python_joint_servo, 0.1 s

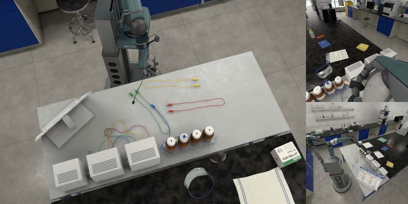R joints 73 -7 100 48 62, 244 -464 529, 60 -13 -79, -47 -85 -22, 2, tips 17 34 106, 19 56 107, 6 46 62. Torso joints 661. Base. Camera 350 -1264 1943, -6 41 -91, 100 9 -3
arm.servo_j([1.268, -0.129, 1.738, 0.830, 1.082])
arm.gripper.move(0.002)
arm.move_thumb(0.017, 0.034, 0.106)
arm.move_index(0.019, 0.056, 0.107)
arm.move_middle(0.006, 0.046, 0.062)
torso.move(0.661)
base.move(0.000, 0.000, 0.000)

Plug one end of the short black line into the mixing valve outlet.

arm.servo_j([1.322, -0.165, 1.673, 0.933, 1.074])
arm.gripper.move(0.000)
arm.move_thumb(0.021, 0.054, 0.094)
arm.move_index(0.023, 0.038, 0.095)
arm.move_middle(0.006, 0.045, 0.063)
